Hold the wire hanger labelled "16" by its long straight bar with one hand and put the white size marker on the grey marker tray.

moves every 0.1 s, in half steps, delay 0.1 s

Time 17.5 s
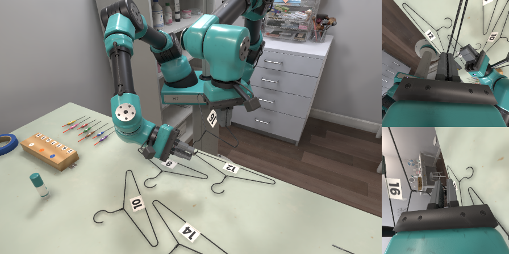C535 R502618381593527475463578449010 L521591381500600500404500473002

R504494498470480493500
R506494499469480491500
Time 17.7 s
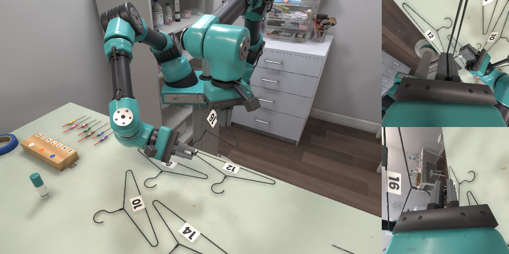C535 R502617381595524478468574441010 L521591381500600500404500473002

R506494499469482491500
R504492498470482493500
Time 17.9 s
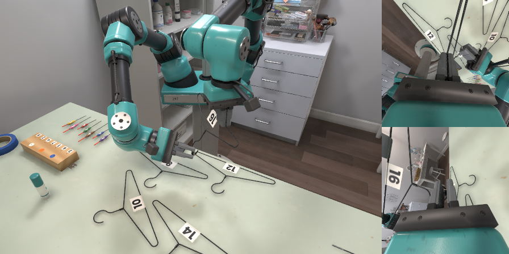C535 R503616381597517484476565428010 L521591381500600500404500473002

R504494501470480493500
R504494501469480491500
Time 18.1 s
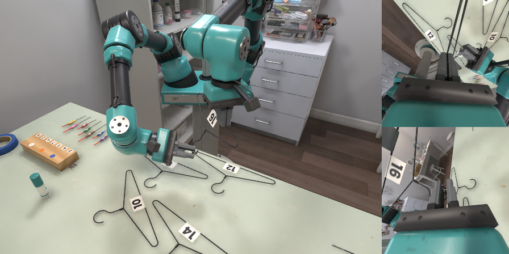C535 R503616381598514488482559421010 L521591381500600500404500473002

R504494501469482491500
R504492501470482493500
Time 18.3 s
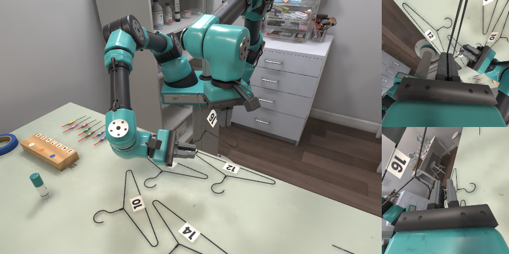C535 R504615381599509495491547412010 L521591381500600500404500473002

R505494504470480493500
R505494504470480493500
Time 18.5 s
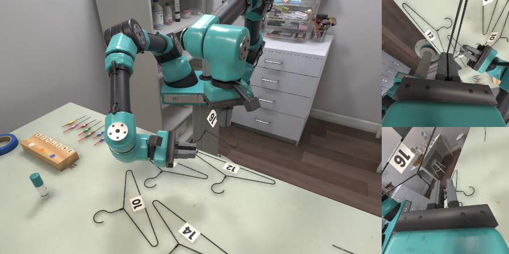C535 R504614381600507500497540408010 L521591381500600500404500473002

R503494502469480491500
R503494502469480491500
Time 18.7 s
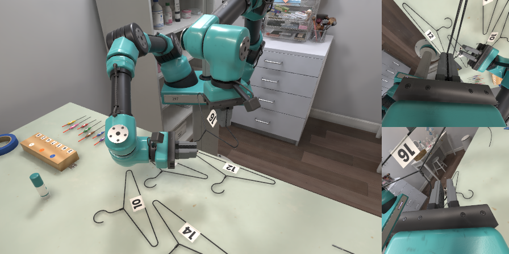C535 R505613382600504509507526404010 L521591381500600500404500473002

R504494505469482491500
R504494505470482493500
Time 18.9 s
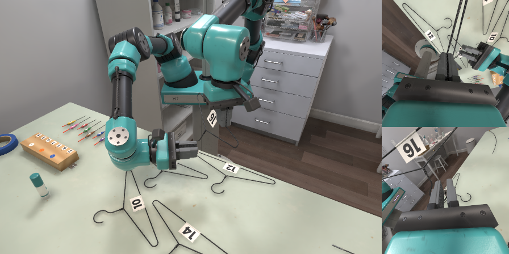C535 R505613382599503514513517402010 L521591381500600500404500473002

R502494504472482494500
R505492504482488497500
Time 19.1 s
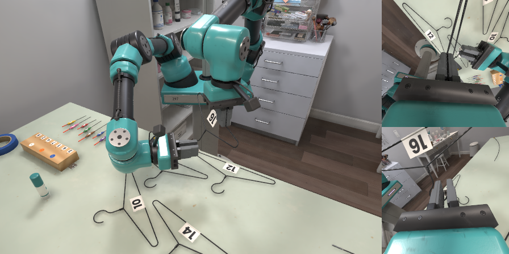C535 R505612382598503520520506402010 L521591381500600500404500473002

R506488502494496498500
R509486502
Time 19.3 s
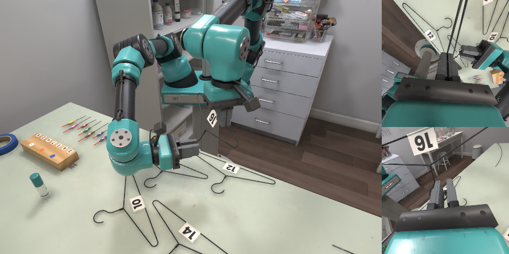C535 R506611383597503523523500403010 L521591381500600500404500473002

R509484502
R504480501
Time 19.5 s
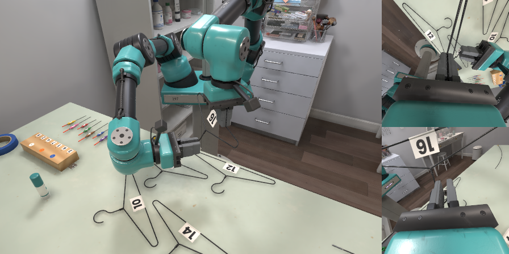C535 R507610383597502523523500403010 L521591381500600500404500473002

R496480499
R485480496
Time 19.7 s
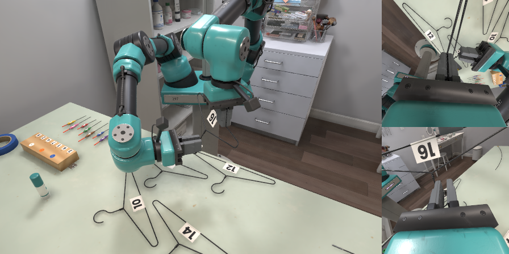C535 R506607383597502523523500403010 L521591381500600500404500473002

R481482495
R487490498
